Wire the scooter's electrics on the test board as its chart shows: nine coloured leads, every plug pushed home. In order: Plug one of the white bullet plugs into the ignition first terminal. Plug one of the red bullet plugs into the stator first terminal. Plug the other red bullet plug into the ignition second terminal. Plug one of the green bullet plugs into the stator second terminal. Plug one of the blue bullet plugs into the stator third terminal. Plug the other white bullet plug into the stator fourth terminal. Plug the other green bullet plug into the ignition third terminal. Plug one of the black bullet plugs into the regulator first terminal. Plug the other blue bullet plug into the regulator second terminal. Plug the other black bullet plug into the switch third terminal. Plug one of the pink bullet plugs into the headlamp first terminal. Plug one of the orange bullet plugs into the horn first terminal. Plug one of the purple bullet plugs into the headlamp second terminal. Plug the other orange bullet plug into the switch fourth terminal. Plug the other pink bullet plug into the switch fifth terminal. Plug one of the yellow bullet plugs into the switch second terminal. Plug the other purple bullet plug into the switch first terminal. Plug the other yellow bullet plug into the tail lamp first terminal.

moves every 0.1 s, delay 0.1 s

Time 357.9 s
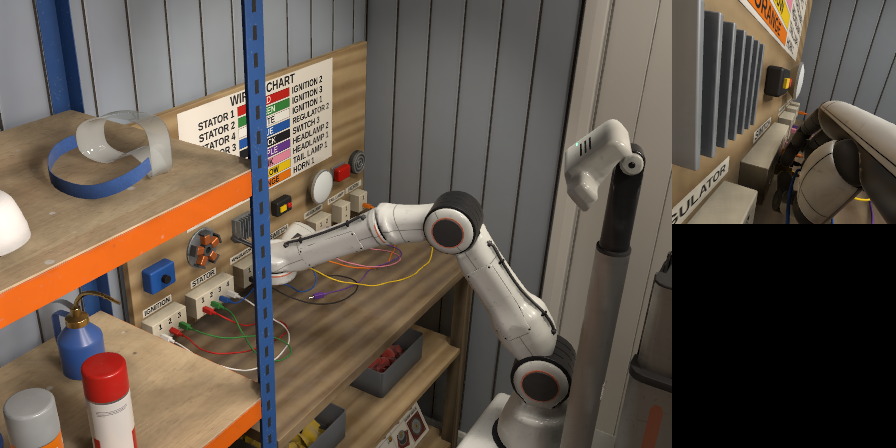C527 R474742681481578559554458573000t520552656i527580656m509564589r486560579l469559572e562666584

R498501501
R500501500
R501500499
R502500499
hold
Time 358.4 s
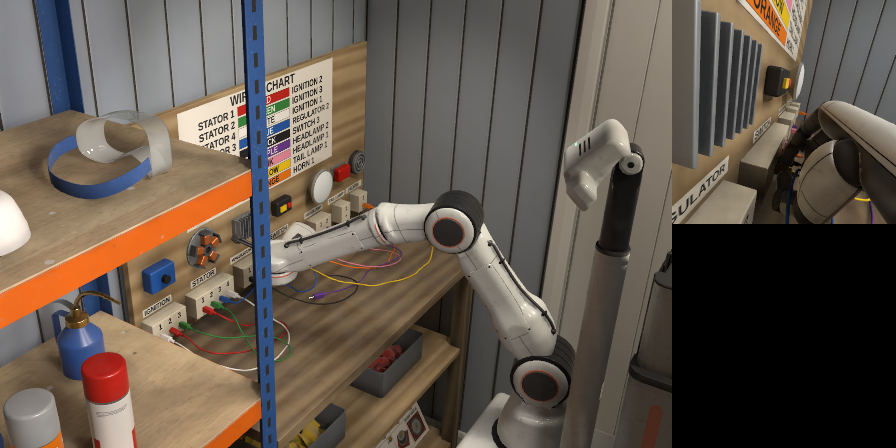C527 R474742681480578559553458574000t521552656i527580656m509564589r486560579l469559572e563666584

R502500499
hold
hold
R501499500
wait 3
Rt506522487i503481489m500499501r500501500
Rt505514492i502489494m500498506r500500504l501499502
Rt504502497i500500499m499500510r500498506l501497508
Rt503496499i498506501m499499514r500497511
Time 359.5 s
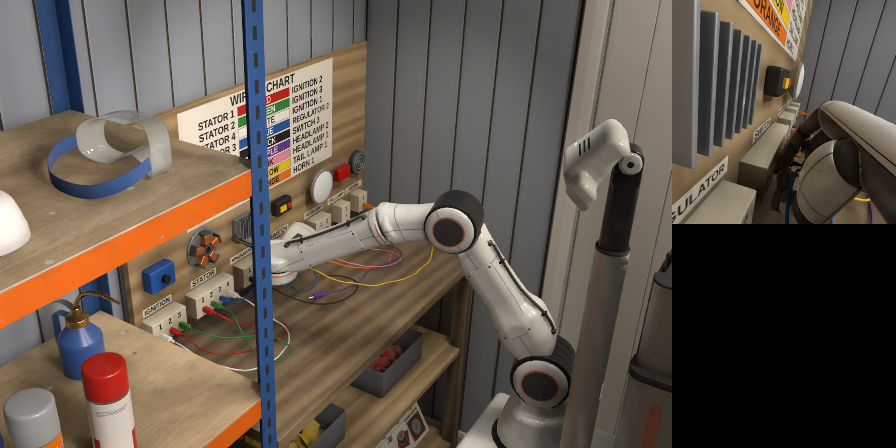C527 R474742680481579559553458574000t521552656i527579656m509563591r486561580l469559573e563666584

Rt503495499i498507501m500499511r500498506
Rt501495500i498507501m500498506l500500502
Rt500498500i499502500m500500502r500500503l500500502
Rl501500502
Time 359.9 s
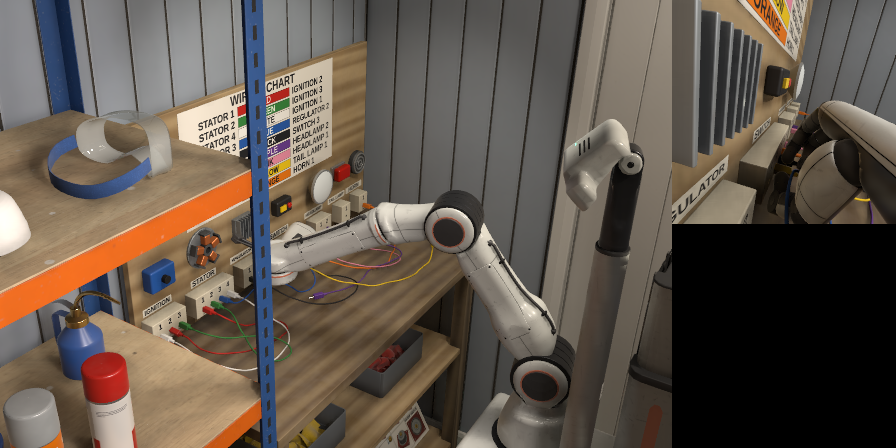C527 R474742680481579559553458574005t525548655i526586657m509562605r486558589l469556580e563666584

Ri500499500l501500502
Rt500501500i500499500r500500503l501500502
hold
Rl500499502
